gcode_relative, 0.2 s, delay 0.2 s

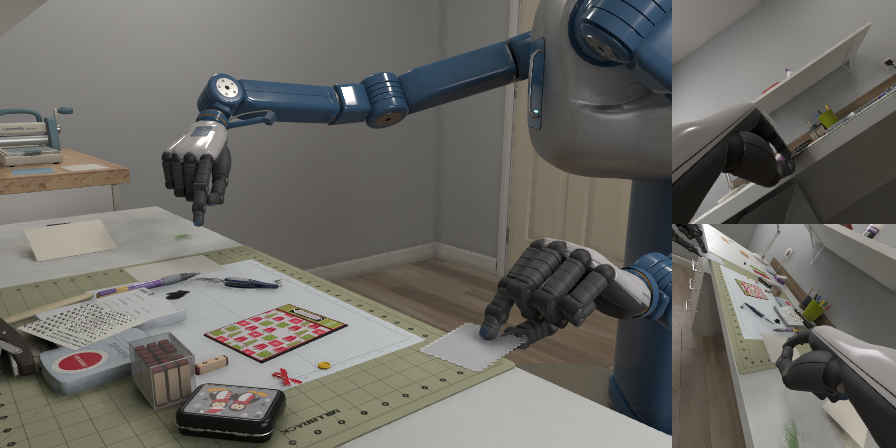R 814 283 57, 0 15 -99, -1 99 15, 0, tips 47 110 134, 41 156 172, 7 57 91, -14 53 83, -31 53 77. L 302 664 9, 69 53 -49, -40 -29 -87, 0, tips 22 -54 176, 23 -77 178, 9 -62 98, -14 -58 87, -31 -57 79. Camera 382 1313 284, 17 -96 -22, -99 -17 -1

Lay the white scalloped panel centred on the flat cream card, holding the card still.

T2 G91 G1 X0.0 Y-0.3 Z5.4
